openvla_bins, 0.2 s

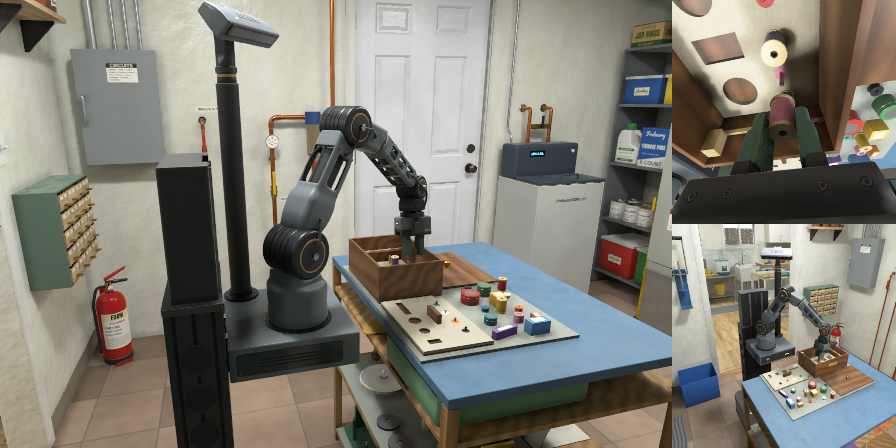R 228 80 1345, 5 99 12, 96 -8 26, 26. Base. Camera 561, -1 -96 -26

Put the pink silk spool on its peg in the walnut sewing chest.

128 143 132 128 128 128 2 128 128 128
